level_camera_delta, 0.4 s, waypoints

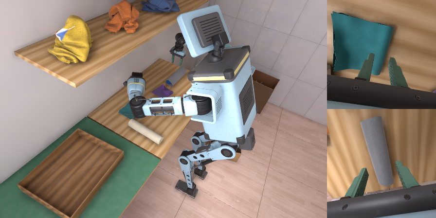R 207 986 1560, 0 100 0, -86 0 51, 59. L -84 1098 1185, -1 100 -4, 52 4 85, 31. Base. Camera 1149, 7 69 72, 99 -10 0

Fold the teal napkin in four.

R500500500 L502538501500500500500 B500500500
